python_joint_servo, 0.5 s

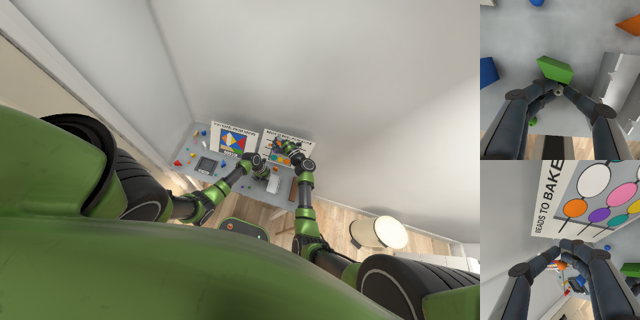R joints -8 1 85 95 -38 87, 608 -11 189, 51 57 -64, -48 -43 -76, 0, tips 0 -8 146, 12 8 147, -12 8 147. L joints -21 3 76 40 -68 99, 442 9 17, 0 0 -100, 0 -100 0, 8, tips 0 13 146, 12 -12 147, -12 -12 147. Torso joints 813. Base. Camera 91 20 957, 41 14 -90, 32 -95 0
right.servo_j([-0.135, 0.015, 1.487, 1.658, -0.668, 1.513])
right.gripper.move(0.000)
right.move_thumb(0.000, -0.008, 0.146)
right.move_index(0.012, 0.008, 0.147)
right.move_middle(-0.012, 0.008, 0.147)
left.servo_j([-0.372, 0.053, 1.329, 0.702, -1.186, 1.734])
left.gripper.move(0.008)
left.move_thumb(0.000, 0.013, 0.146)
left.move_index(0.012, -0.012, 0.147)
left.move_middle(-0.012, -0.012, 0.147)
torso.move(0.813)
base.move(0.000, 0.000, 0.000)

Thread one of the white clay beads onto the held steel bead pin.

right.servo_j([-0.136, 0.013, 1.491, 1.656, -0.668, 1.515])
right.move_thumb(0.000, -0.003, 0.143)
right.move_index(0.012, 0.004, 0.145)
right.move_middle(-0.012, 0.003, 0.145)
left.servo_j([-0.336, -0.054, 1.527, 0.751, -1.217, 1.648])
left.gripper.move(0.000)
left.move_thumb(0.000, 0.007, 0.144)
left.move_index(0.012, -0.008, 0.146)
left.move_middle(-0.012, -0.010, 0.146)
